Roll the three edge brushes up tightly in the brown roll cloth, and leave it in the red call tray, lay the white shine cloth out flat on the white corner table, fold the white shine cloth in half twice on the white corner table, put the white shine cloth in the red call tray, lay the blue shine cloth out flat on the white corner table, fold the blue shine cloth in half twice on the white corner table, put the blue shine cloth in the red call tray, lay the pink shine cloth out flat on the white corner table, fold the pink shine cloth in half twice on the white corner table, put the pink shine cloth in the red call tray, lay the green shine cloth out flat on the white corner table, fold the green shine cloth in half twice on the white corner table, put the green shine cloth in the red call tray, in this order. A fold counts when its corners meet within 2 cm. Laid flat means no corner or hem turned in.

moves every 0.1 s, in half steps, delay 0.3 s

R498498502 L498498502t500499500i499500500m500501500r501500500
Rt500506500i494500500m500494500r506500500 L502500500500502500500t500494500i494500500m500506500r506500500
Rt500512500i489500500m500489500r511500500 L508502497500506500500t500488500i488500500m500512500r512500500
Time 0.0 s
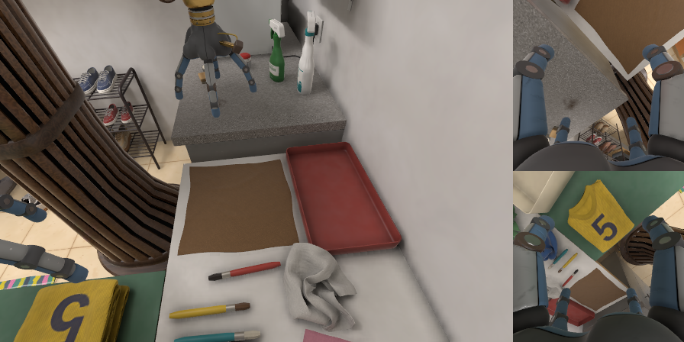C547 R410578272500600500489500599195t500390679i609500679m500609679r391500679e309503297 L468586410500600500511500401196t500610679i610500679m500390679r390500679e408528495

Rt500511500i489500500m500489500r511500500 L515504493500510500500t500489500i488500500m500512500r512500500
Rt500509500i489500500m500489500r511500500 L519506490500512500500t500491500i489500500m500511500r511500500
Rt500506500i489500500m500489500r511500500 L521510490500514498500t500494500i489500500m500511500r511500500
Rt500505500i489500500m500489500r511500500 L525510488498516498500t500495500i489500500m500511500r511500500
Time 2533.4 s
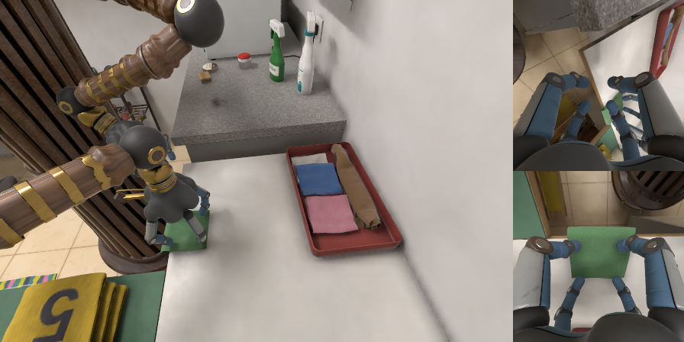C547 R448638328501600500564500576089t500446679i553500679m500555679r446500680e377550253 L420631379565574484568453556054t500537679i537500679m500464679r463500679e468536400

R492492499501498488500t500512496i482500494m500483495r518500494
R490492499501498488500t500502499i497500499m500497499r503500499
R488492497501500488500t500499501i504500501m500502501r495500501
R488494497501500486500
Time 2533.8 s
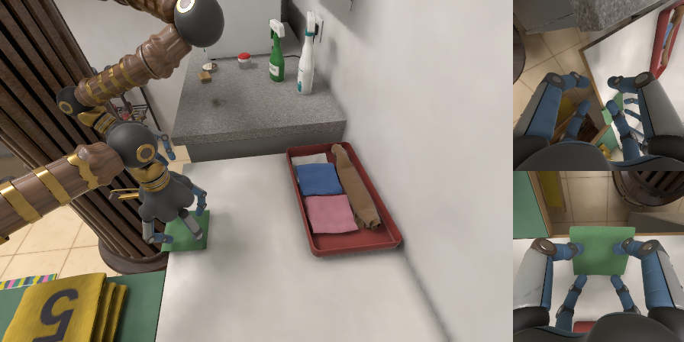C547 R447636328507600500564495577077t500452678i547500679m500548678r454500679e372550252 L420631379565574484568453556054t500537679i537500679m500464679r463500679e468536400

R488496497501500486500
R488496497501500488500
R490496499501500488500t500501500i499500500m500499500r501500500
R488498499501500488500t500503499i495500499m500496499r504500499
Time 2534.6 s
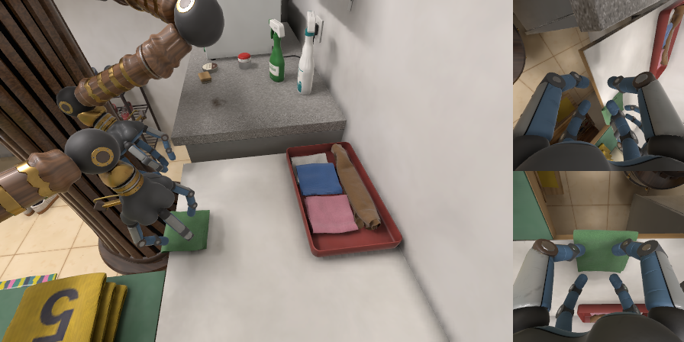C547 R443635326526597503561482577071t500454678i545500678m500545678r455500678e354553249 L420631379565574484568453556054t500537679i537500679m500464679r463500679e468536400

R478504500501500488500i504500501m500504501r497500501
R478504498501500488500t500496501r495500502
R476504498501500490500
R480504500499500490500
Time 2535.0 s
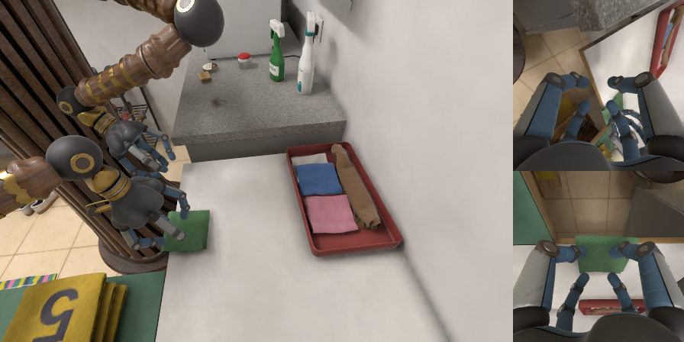C547 R439635325533594504559476577064t500457678i541500677m500541677r459500677e342555249 L420631379565574484568453556054t500537679i537500679m500464679r463500679e468536400

R480506502499500490500
R482506499501500488500
R486504499501498488500
R488504501501498488500
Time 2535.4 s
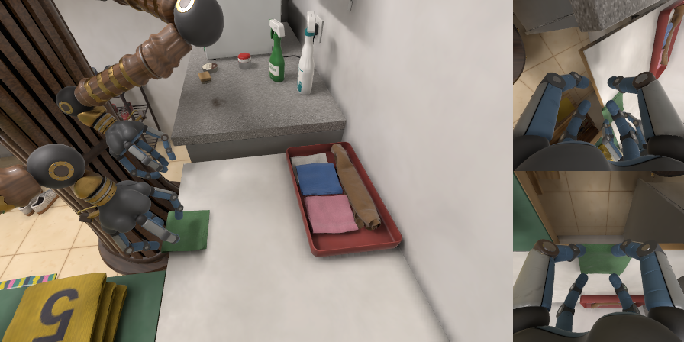C547 R435637324541591504557471577072t500454679i546500678m500546678r455500679e331557250 L420631379565574484568453556054t500537679i537500679m500464679r463500679e468536400

R488506505501500488500
R488508505501500488500
R488508505501500488500
R491508507501500488500
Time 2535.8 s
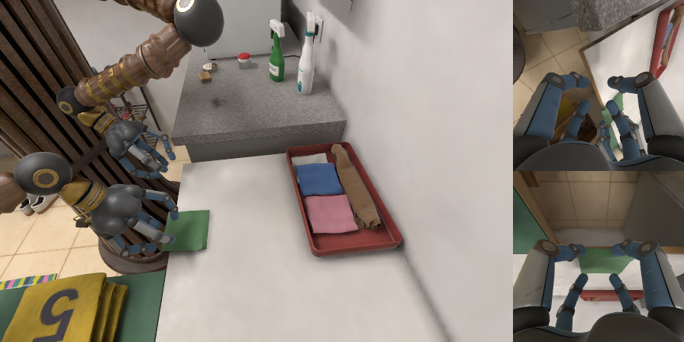C547 R432638324549587505553465577072t500454679i546500678m500546678r455500679e320560253 L420631379565574484568453556054t500537679i537500679m500464679r463500679e468536400

R491508509501500488500
R491508509501500488500
R493508507501500488500
R494508506501498490500e473502510
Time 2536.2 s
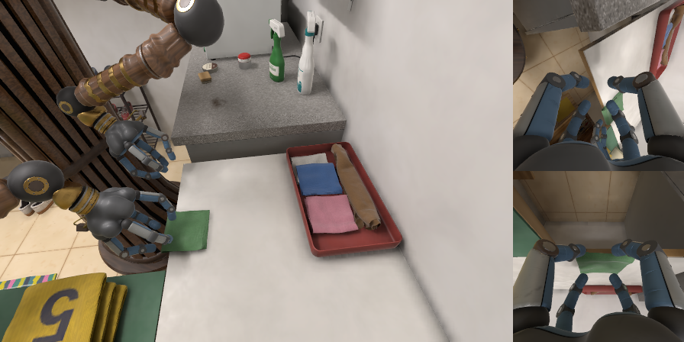C547 R431640325557582506550460577072t500454679i546500678m500546678r455500679e309565258 L420631379565574484568453556054t500537679i537500679m500464679r463500679e468536400

R495508508501498492500e486494503
R497508508501500492500e490496503
R499508508501500492500e494496500
R501506508502500494500e500498498
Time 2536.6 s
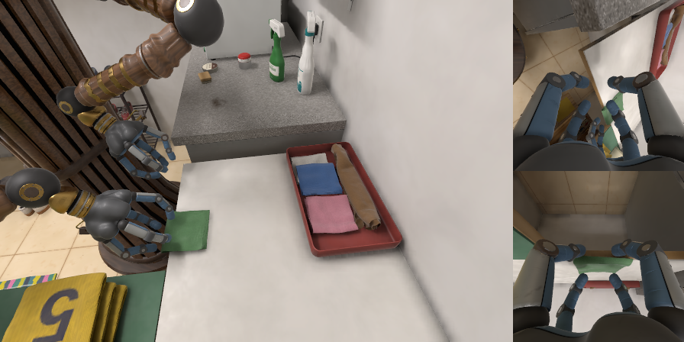C547 R430642326563577507546455577072t500454679i546500678m500546678r455500679e303566261 L420631379565574484568453556054t500537679i537500679m500464679r463500679e468536400

R503506508500500494500e504500500
R505506508500500494500e506500498
R503506508e506500498
R502504506502500496500e502502500
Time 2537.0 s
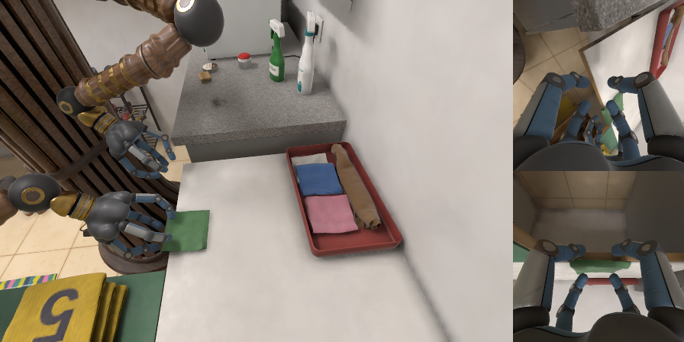C547 R430644327567574508543452576072t500454679i546500678m500546678r455500679e302566261 L420631379565574484568453556054t500537679i537500679m500464679r463500679e468536400

R502502506e498504502
hold
hold
hold
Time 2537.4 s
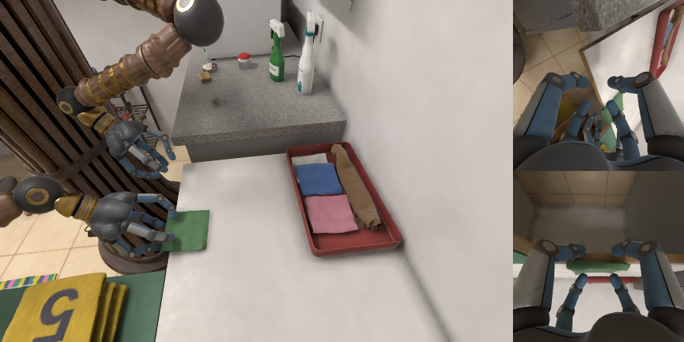C547 R431645328570571508542450576072t500454679i546500678m500546678r455500679e303567262 L420631379565574484568453556054t500537679i537500679m500464679r463500679e468536400

R504498504
R510498503
R516498503500500498500
R520498502
R518498503
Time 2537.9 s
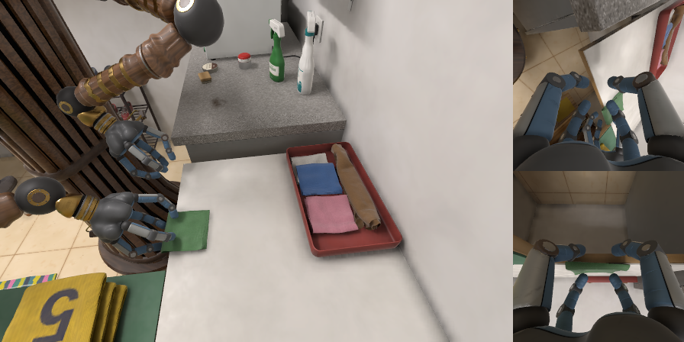C547 R432645329570571508542450576072t500454679i546500678m500546678r455500679e304568261 L420631379565574484568453556054t500537679i537500679m500464679r463500679e468536400

R516498503500500498500
R514496503
R508496501500500498500t500503500i498500500m500498500r502500500
R502494502500500496500t500503499i497500499m500497499r504500499
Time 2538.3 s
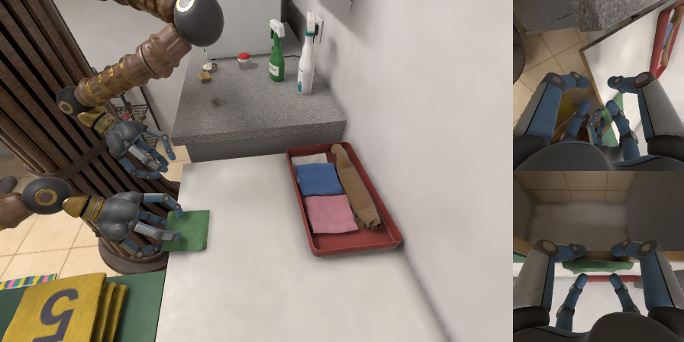C547 R436645329570570509541450576072t500454679i546500678m500546678r455500679e307570261 L420631379565574484568453556054t500537679i537500679m500464679r463500679e468536400

R496492502500500494500t500505498i492500498m500493498r508500497
R496492502500500494500t500505498m500493498r508500498
R496492502500500496500t500504499i492500498m500493498r507500498
R496492502500500496500t500504499i493501498m500494499r505500499e488496501
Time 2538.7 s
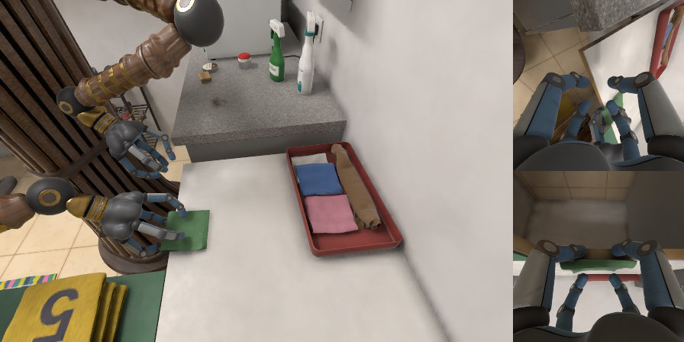C547 R438644329572569509540449576068t500456678i545500678m500544678r457500678e306571262 L420631379565574484568453556054t500537679i537500679m500464679r463500679e468536400

R496494502500500494500t500504500i492501498m500494499r505500499e492492499
R496494502502500494500t500505499i492501498m500494499r506500499e494488496
R496492502502500496500t500505499i491501498m500494498r507500498e496488496
R496492500500500496500t500506498i491501497m500493498r507500498e492494501
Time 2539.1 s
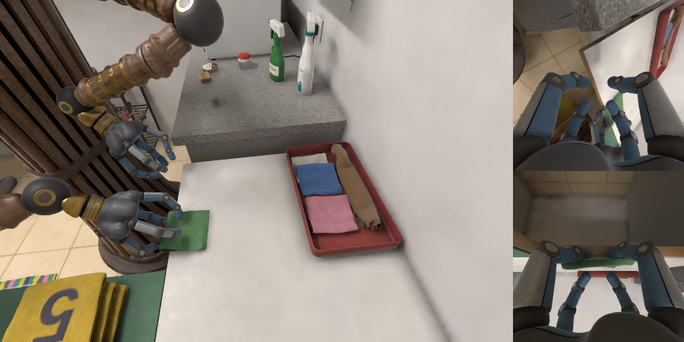C547 R437643329574566509538448576054t500462677i538499677m500536676r465500676e304570262 L420631379565574484568453556054t500537679i537500679m500464679r463500679e468536400

R496494502500500494500t500506499i490501497m500493498r507500498e486500505
R496496502t500506499i492501498m500493498r507500498e488500505
R496496502502500496500t500506499i493501498m500493498r507500498e494494500
R496496502502500494500t500506498i493500498m500493498r507500498e498490496
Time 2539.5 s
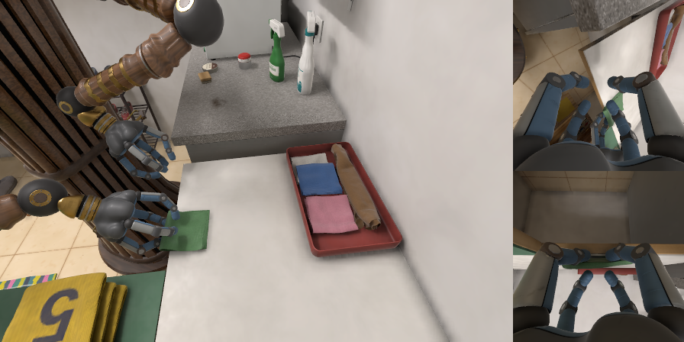C547 R436642329576564509536446576041t500468675i529499674m500528674r473500674e302569263 L420631379565574484568453556054t500537679i537500679m500464679r463500679e468536400

R496496502500500494500t500506498i493500498m500493498r507500498e498492496
R496496502500500496500t500506498i492500497m500493497r507500497e496494498
R496498500500500496500t500506498i493500497m500493497r507500497e496494500
R496498500500500496500t500505498i493500497m500493497r507500497e496494500
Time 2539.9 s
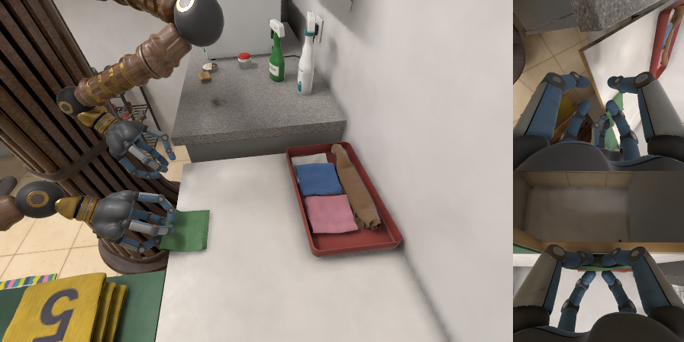C547 R436641329579561510534444576025t500476674i520500672m500520672r481500672e301567262 L420631379565574484568453556054t500537679i537500679m500464679r463500679e468536400

R496498502502500496500t500505498i493501497m501493497r507500497e496494498
Rt500505499i492501497m501492497r507500497e500496498
R498498502500500498500t500506498i491501496m502491496r508500496
Rt500506498i489501495m502489495r509499496
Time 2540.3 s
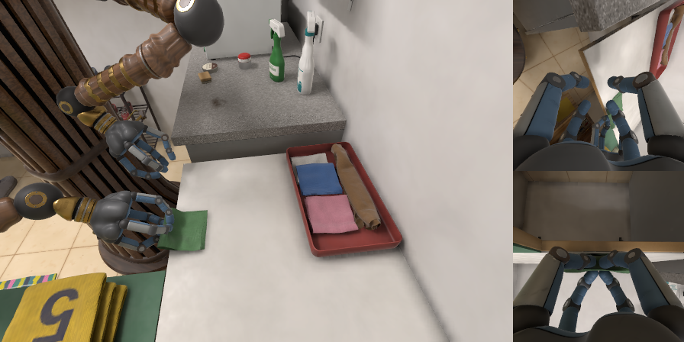C547 R435640329581558510532443575014t500482672i515499670m499515670r487500670e300566262 L420631379565574484568453556054t500537679i537500679m500464679r463500679e468536400

Rt500502500i495502499m502495499r504499500
R498500502t500497503i502502503m503503503r496498504
Rt500498502m503502501r498498502
Rt500500501i499502500m502500500
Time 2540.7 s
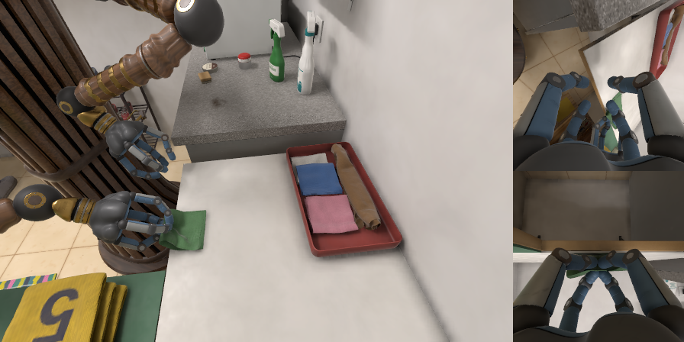C547 R435640329581557510531442575010t500484672i514498671m497513671r489502670e299567263 L420631379565574484568453556054t500537679i537500679m500464679r463500679e468536400

Rt500502500m501498499r501500500
R498500502
Ri497501499m501497499
Rt500502499r502499499
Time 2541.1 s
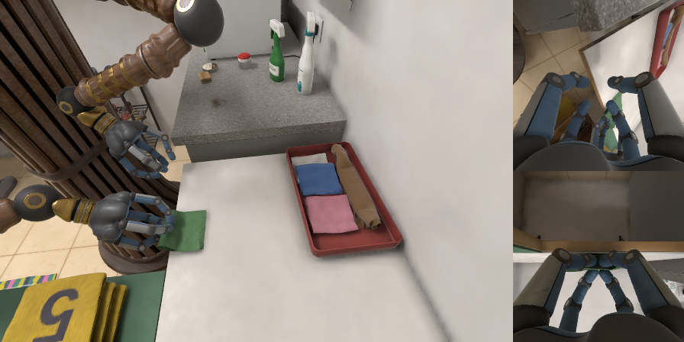C547 R435640329581557510531442575014t500482675i516499674m499516673r486500673e299567263 L420631379565574484568453556054t500537679i537500679m500464679r463500679e468536400

hold
R498500502i497501499m502497499
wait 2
Ri496501499r502499500
hold
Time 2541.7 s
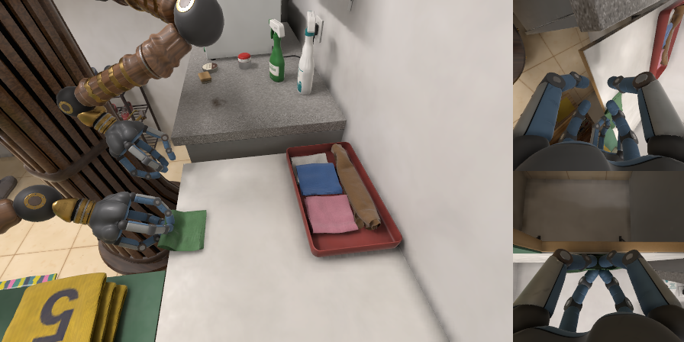C547 R435641328581557510532442575013t500483675i516499674m498515674r487501673e299567263 L420631379565574484568453556054t500537679i537500679m500464679r463500679e468536400

hold
Rt500502500i496501498m502496499r503499499
hold
Rt500503499
Rt500504499i495501498m502495498r504499499
hold
Rr504499498
Rt500504498i494502497m502494497r505499497
hold
Rt500504498
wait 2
Rr505498498
hold
Re491510513
Rt500504498i493502497e474524528
Re467532535
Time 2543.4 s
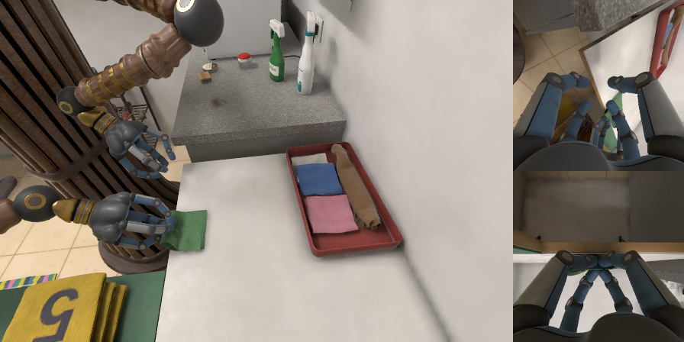C547 R435641328581557510531442575011t500484676i515498675m498514675r488502675e299567263 L420631379565574484568453556054t500537679i537500679m500464679r463500679e468536400

Re469532537
R500498502m502494497e474528532
Re485516519
hold
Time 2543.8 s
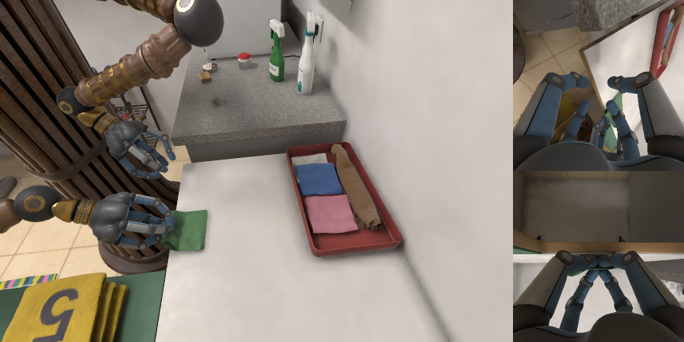C547 R435641329581557510532442575011t500484676i515498675m498514675r488502675e292573270 L420631379565574484568453556054t500537679i537500679m500464679r463500679e468536400

hold
R502492504498500504500e520486478
R504484504498498506500e541470459
R508480503499496508500e556456445
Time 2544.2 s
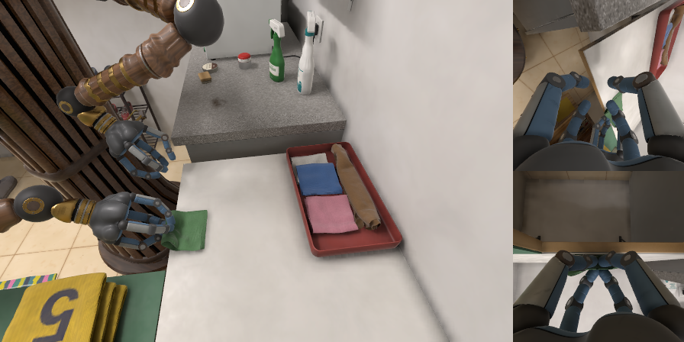C547 R435641328581557510532442575011t500484676i514498675m498514675r488502675e290575273 L420631379565574484568453556054t500537679i537500679m500464679r463500679e468536400

R510478501499496510500e564450443
R512472505499496510500
R512470505499494510500
R516470505499494508500
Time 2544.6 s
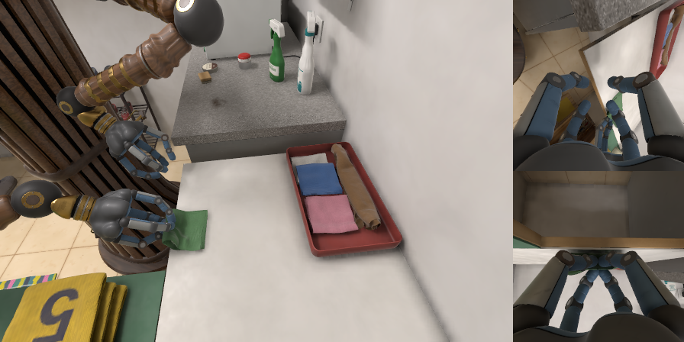C547 R437637329577562511533445576011t500484676i514498675m498514675r488502675e301567262 L420631379565574484568453556054t500537679i537500679m500464679r463500679e468536400

R520468504498494506500
R526466504498494504500
R530464504498494504500e553470480
R531464506498496504500
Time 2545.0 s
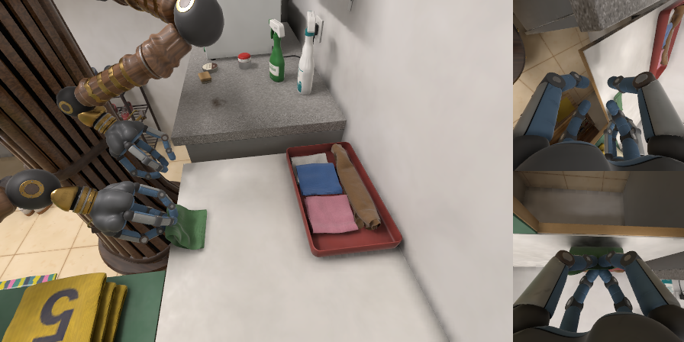C547 R440631329573567514533447578011t500484676i515498675m498514675r488502675e314557254 L420631379565574484568453556054t500537679i537500679m500464679r463500679e468536400

R529466506498496504500
R524472504498496502500
R518480503498498502500
R508490503
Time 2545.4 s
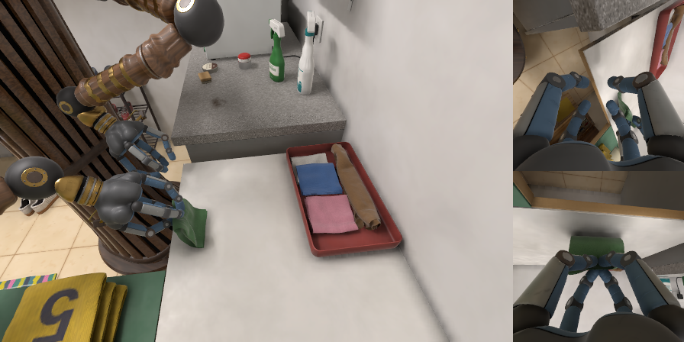C547 R447624330570570516532450580010t500484676i515498675m498514675r488502675e325550249 L420631379565574484568453556054t500537679i537500679m500464679r463500679e468536400

hold
R498498502
hold
hold
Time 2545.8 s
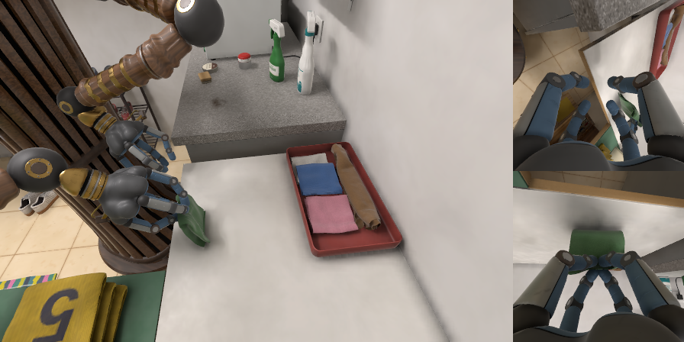C547 R450622330569571516532451581010t500484676i515498675m498514675r488502675e330547247 L420631379565574484568453556054t500537679i537500679m500464679r463500679e468536400

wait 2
Re486518505
Re475540514
Re469546517
Re469548519
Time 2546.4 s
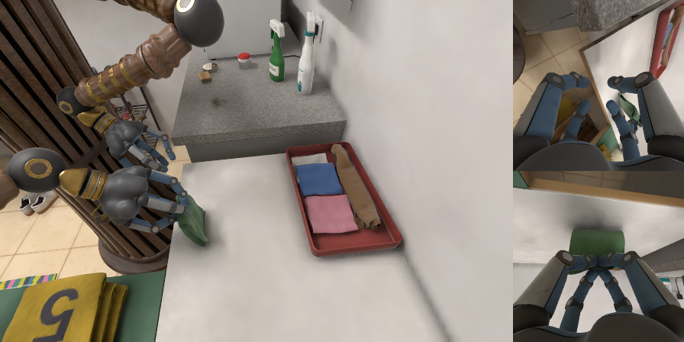C547 R450621330569571516532451581010t500484676i515498675m498514675r488502675e329548248 L420631379565574484568453556054t500537679i537500679m500464679r463500679e468536400

Re475542516
hold
hold
hold
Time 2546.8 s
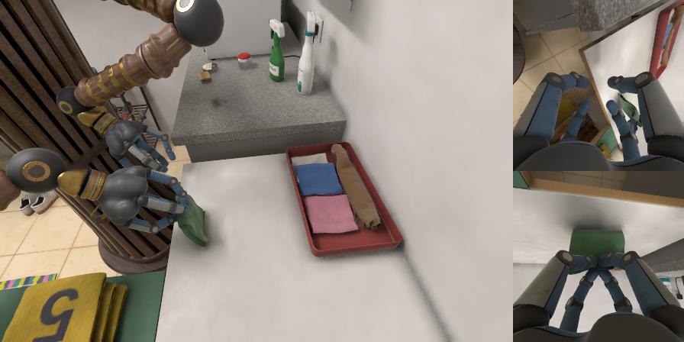C547 R449621330569571516532450581010t500484676i515498675m498514675r488502675e323559252 L420631379565574484568453556054t500537679i537500679m500464679r463500679e468536400

hold
R510490505500498500500
R523482508
R533476509500496500500
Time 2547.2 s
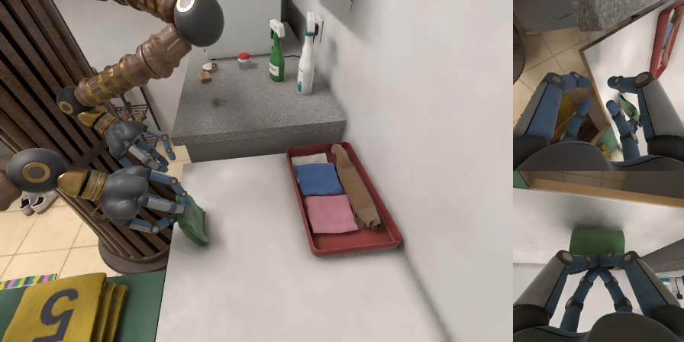C547 R449621330569571516532450581010t500484676i515498675m498514675r488502675e322559252 L420631379565574484568453556054t500537679i537500679m500464679r463500679e468536400

R539472511500494502500
R545470512500494502500
R549470514500494500500
R549472514500494500500
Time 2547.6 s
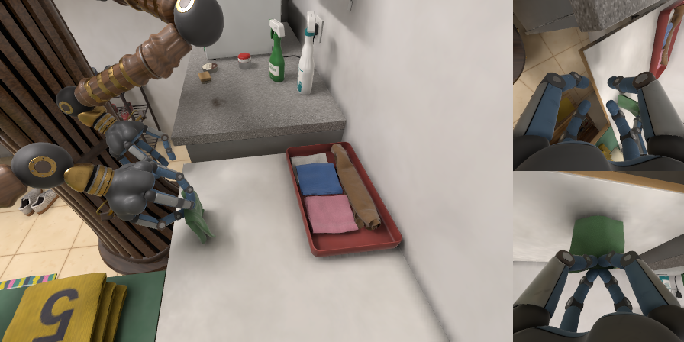C547 R456617332568571519530450582010t500484676i515498675m498514675r488502675e332555249 L420631379565574484568453556054t500537679i537500679m500464679r463500679e468536400

R547476514500494500500
R550480518500494500500
R552482522500494500500
R556484526500492498500
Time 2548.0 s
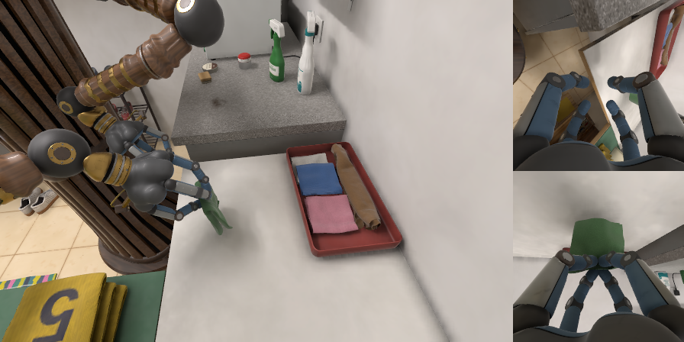C547 R467611334566572522527451583010t500484676i515498675m498514675r488502675e347549247 L420631379565574484568453556054t500537679i537500679m500464679r463500679e468536400

R558486527498492498500
R559488529498492500500t500505497i492502496m502493496r507498496
R559488531500490500500t500504498i493502497m502494497r505498497
R555488530500492498500
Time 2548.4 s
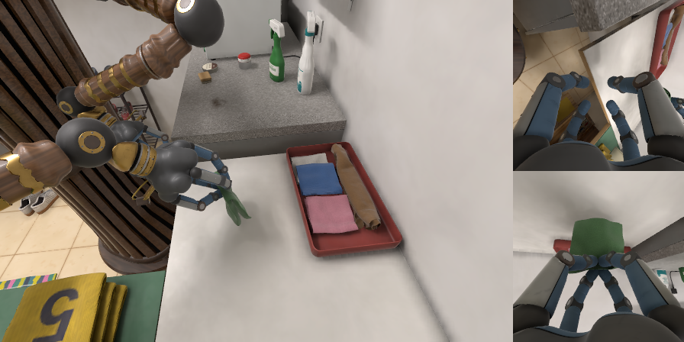C547 R480608339565572525522451584010t500484676i515498675m498514675r488502675e362546248 L420631379565574484568453556054t500537679i537500679m500464679r463500679e468536400

R546488526500494498500t500506497i491502495m502491496r508498496
R534492521500494498500t500509496i488502493m503488494r511498494
R523494516t500505498i493502496m503494497r505498497
R513496509500498500500
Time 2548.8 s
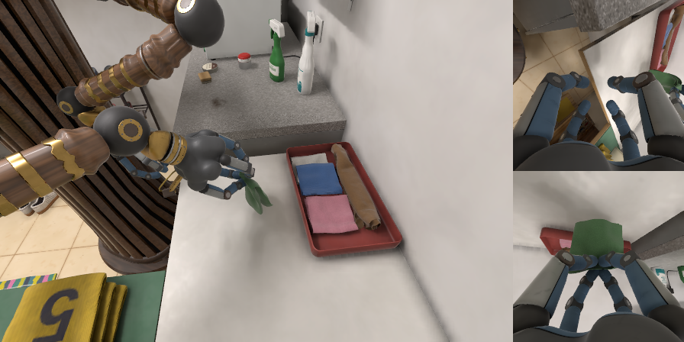C547 R492606346563572529517451586010t500484676i514498676m497514675r488502675e376542251 L420631379565574484568453556054t500537679i537500679m500464679r463500679e468536400

R502496504m502493496r506498497
hold
hold
hold
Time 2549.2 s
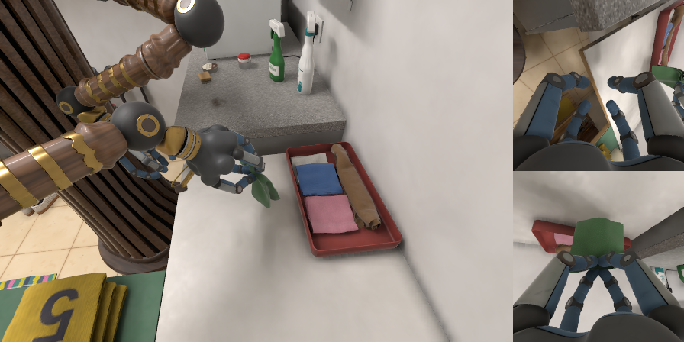C547 R496606348562572530515451586010t500485677i514498676m498514676r488502675e380541252 L420631379565574484568453556054t500537679i537500679m500464679r463500679e468536400

hold
hold
hold
hold
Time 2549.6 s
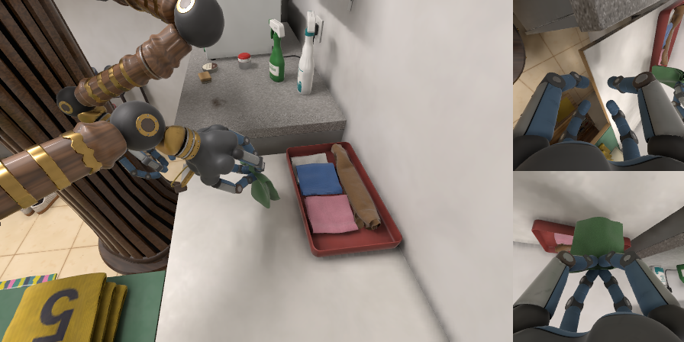C547 R496605347562572530515451586010t500485677i514498676m498514676r488502675e380541252 L420631379565574484568453556054t500537679i537500679m500464679r463500679e468536400

hold
hold
hold
hold
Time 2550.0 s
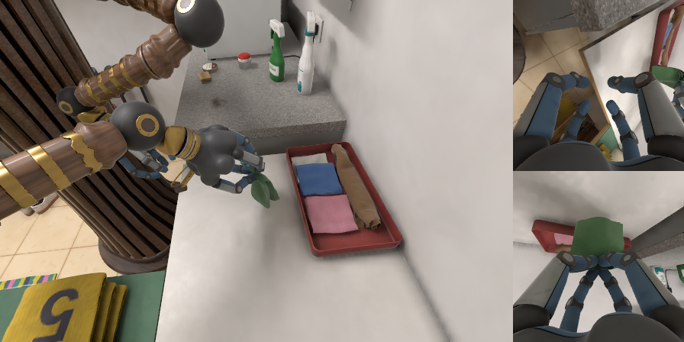C547 R496606347562572530515451586010t500485677i514498676m498514676r488502675e380541252 L420631379565574484568453556054t500537679i537500679m500464679r463500679e468536400

hold
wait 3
Re502500498 L498498502e506502506
Re502502498 Le506506506
R498496504e502504498 L500496502e508508505
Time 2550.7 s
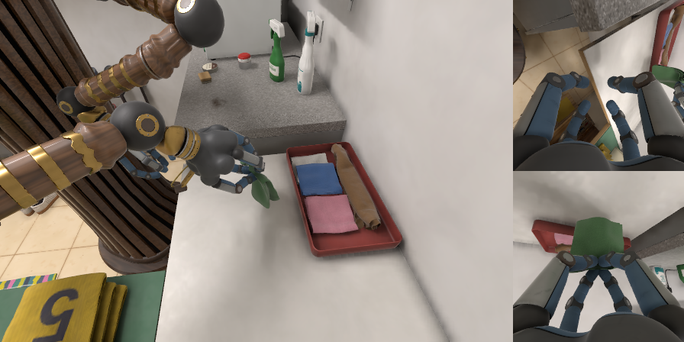C547 R496606347562572530515451586010t500485677i514498676m498514676r488502675e380541252 L420631379565574484568453556054t500537679i537500679m500464679r463500679e468536400

Re504506498 L500496502e508508505
Re502508498 Le508512505
R500496502e502506498 Le506510506
Re502508498 Le506510506
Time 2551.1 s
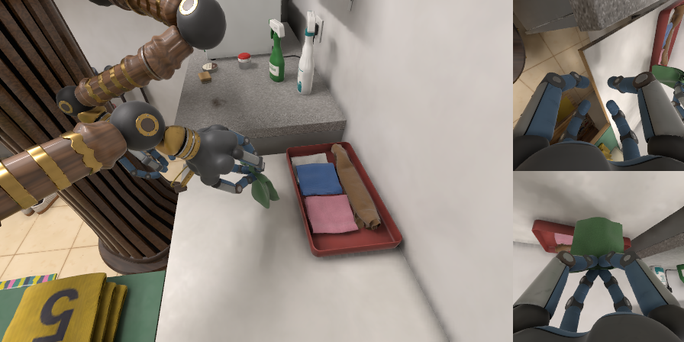C547 R496606348562572530515451586010t500485677i514498676m498514676r488502675e381542252 L420631379565574484568453556054t500537679i537500679m500464679r463500679e469539400

Re502510498 Le507514507
Re502508498 Le507512507
Re502510498 Le506512506
Re500512498 Le507514507
